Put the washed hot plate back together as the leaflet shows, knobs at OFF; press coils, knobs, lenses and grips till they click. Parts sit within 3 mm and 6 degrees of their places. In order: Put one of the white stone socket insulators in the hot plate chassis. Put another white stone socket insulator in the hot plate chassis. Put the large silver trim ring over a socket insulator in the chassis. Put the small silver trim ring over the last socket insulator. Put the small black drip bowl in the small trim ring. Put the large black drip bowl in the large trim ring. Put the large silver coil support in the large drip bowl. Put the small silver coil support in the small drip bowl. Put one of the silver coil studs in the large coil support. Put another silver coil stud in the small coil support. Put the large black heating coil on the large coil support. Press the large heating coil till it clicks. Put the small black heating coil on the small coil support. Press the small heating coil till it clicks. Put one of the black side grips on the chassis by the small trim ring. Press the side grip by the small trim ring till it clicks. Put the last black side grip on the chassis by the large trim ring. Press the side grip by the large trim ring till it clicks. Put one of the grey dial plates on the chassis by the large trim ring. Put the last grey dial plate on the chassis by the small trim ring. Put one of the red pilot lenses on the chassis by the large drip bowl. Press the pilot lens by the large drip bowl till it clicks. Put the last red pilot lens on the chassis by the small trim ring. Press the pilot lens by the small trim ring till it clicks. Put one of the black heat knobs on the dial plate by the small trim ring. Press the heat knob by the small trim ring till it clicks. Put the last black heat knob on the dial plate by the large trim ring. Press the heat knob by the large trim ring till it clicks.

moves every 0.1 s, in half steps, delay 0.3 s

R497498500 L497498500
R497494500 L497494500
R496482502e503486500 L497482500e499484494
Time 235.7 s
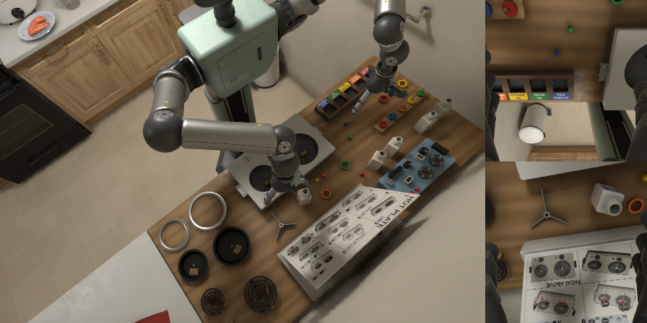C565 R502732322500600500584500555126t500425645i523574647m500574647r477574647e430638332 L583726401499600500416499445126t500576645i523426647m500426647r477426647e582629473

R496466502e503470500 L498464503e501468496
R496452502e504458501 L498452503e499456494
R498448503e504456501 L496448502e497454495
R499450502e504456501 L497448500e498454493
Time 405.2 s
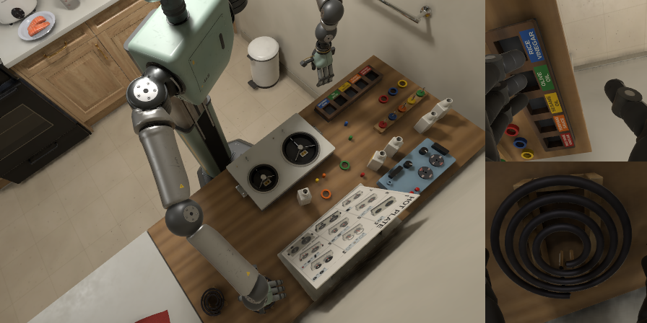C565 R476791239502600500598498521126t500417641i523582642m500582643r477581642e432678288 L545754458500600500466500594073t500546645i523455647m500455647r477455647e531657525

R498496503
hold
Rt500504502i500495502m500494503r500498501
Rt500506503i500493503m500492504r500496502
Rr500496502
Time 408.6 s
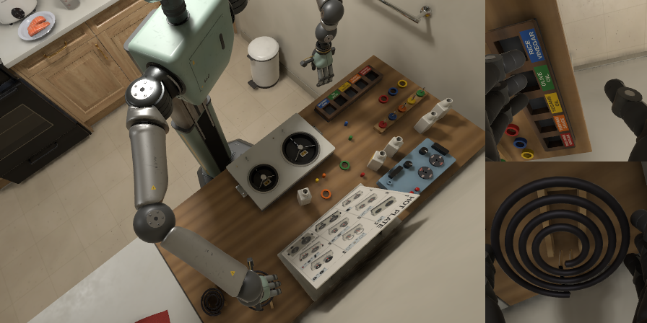C565 R474768246503600500597497524126t500422644i523565647m500572647r477565647e418664283 L545754458500600500466500594073t500546645i523455647m500455647r477455647e531657525

R484498627502492501500
R483500632502492501500
R482498633501490498500e494500501
R490496629501490498500e513500500
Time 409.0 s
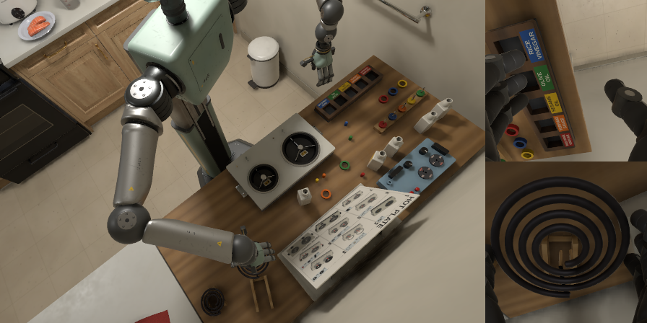C565 R470765275502600500595498531126t500422644i523565647m500572647r477565647e402661282 L545754458500600500466500594073t500546645i523455647m500455647r477455647e532657525

R499496631502490501500e540498498
R512496627502490501500e562498498
R528496623500490500500
R544498616500492500500
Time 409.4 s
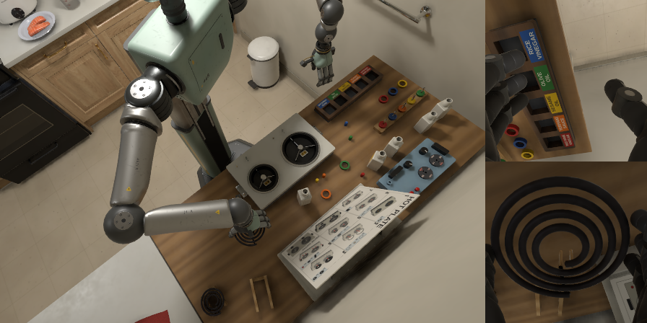C565 R468765303502600500593498538126t500422644i523565647m500572647r477565647e404662282 L545754458500600500466500594073t500546645i523455647m500455647r477455647e532657525

R558498614502492501500
R568496604502490501500e631510534
R575496599501490498500t500516506r500488502e629504546
R579496600501490498500e626506556
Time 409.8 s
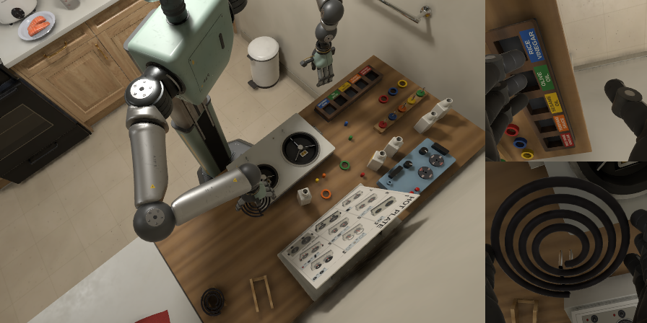C565 R477765329502600500590499544126t500422644i523565647m500572647r477565647e426664284 L545754458500600500466500594073t500546645i523455647m500455647r477455647e532657525

R577496599500490500500e622506568
R577496596500492500500e613494573
R579496597501492498500e604496582
R577496596500490500500e591502585
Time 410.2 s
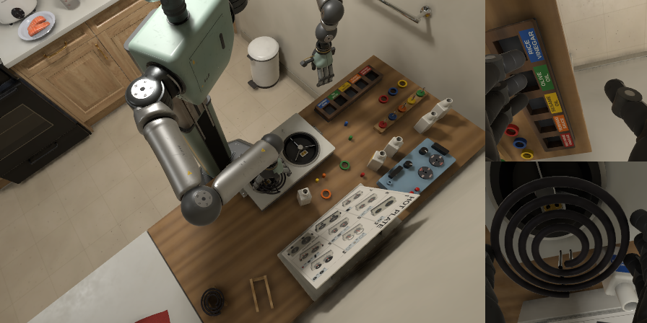C565 R492765348501600500587499550126t500422644i523564647m500572647r477565647e447665292 L545755458500600500466500594073t500546645i523455647m500455647r477455647e532657525

R577496596500490500500e585508595
R578500595501490498500e574510597
R569510587501492498500e563512595
R544536557500494497500
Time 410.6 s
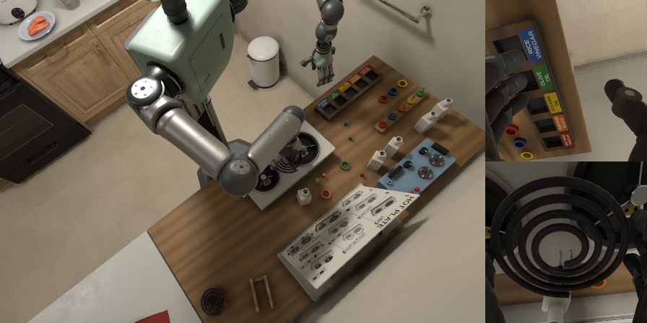C565 R512765372501600500583500556126t500421643i523564647m500572647r477565647e475665315 L545754458500600500466500594073t500546645i523455647m500455647r477455647e532657525

R515556522500496497500
R500544500t500515506i500489502
hold
R497498498
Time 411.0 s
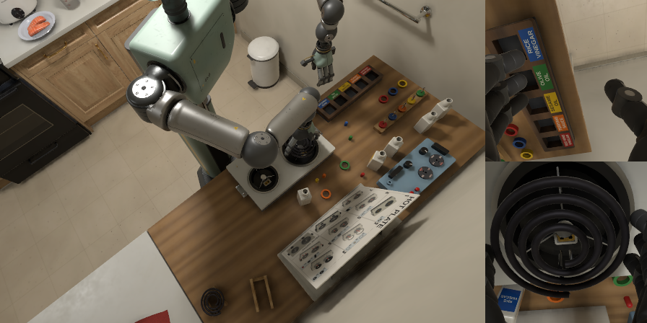C565 R523773385501600500580500560126t500421643i523564647m500572647r477565647e483670330 L545755459500600500466500594073t500546645i523455647m500455647r477455647e532657525

hold
hold
R494500501498498499500
hold
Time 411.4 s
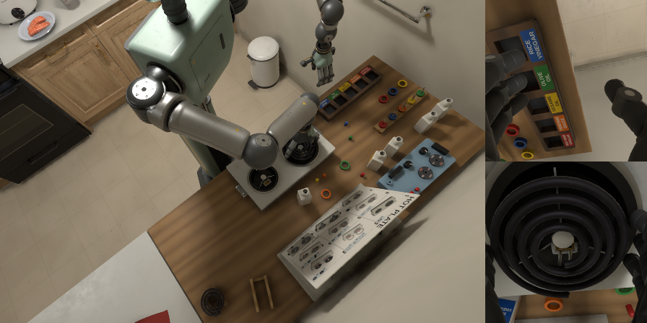C565 R523775385501600500580499560126t500421643i523564647m500572647r477564647e483671331 L545754458500600500466500594073t500546645i523455647m500455647r477455647e532657525

R494500498500498497500
hold
hold
hold
